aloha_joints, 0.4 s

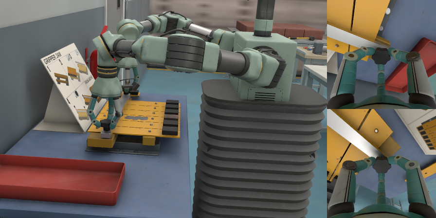R joints 105 29 -103 91 -108 101 -74, 537 -142 110, 0 0 -100, 22 -98 0, 33, tips 0 -23 146, 22 11 146, -22 12 146. L joints 108 46 -108 91 134 -102 38, 537 294 107, 0 0 -100, -81 59 0, 33, tips 0 24 147, 22 -13 146, -20 -13 146. Torso joints 287. Base. Camera 329 1415 516, 3 -95 -30, -100 -5 5
[1.883, 0.799, -1.891, 1.586, 2.331, -1.774, 0.660, 0.23, 0.000, 0.024, 0.147, 0.022, -0.013, 0.146, -0.020, -0.013, 0.146, 1.831, 0.510, -1.799, 1.590, -1.893, 1.759, -1.290, 0.23, 0.000, -0.023, 0.146, 0.022, 0.011, 0.146, -0.022, 0.012, 0.146, 0.287, 0.000, 0.000, 0.000]

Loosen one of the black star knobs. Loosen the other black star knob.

[2.015, 0.754, -2.112, 1.584, 2.370, -1.613, 1.581, 0.13, 0.000, 0.002, 0.136, -0.004, 0.004, 0.130, 0.004, 0.003, 0.131, 1.885, 0.499, -1.881, 1.592, -1.815, 1.691, -2.296, 0.13, 0.000, 0.004, 0.131, -0.012, -0.007, 0.123, 0.011, -0.005, 0.124, 0.287, 0.000, 0.000, 0.000]
